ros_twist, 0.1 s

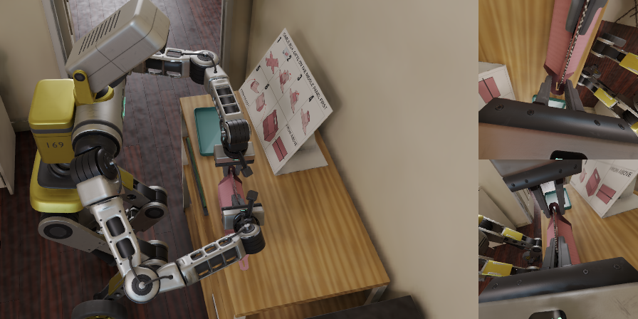R 416 -177 107, -7 91 -42, 100 8 0, 4. L 411 -80 115, -1 15 -99, -100 -8 0, 26. Base. Camera 255 -1052 1316, 12 64 -76, 99 -10 6

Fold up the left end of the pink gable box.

right_twist: {linear: {x: 0.010, y: -0.001, z: -0.010}, angular: {x: 0.00, y: 0.00, z: 0.00}}
right_gripper: {position: 0.006}
left_twist: {linear: {x: 0.001, y: 0.010, z: 0.000}, angular: {x: 0.00, y: 0.00, z: 0.00}}
left_gripper: {position: 0.023}
cmd_vel: {linear: {x: 0.000, y: 0.000}, angular: {z: 0.00}}
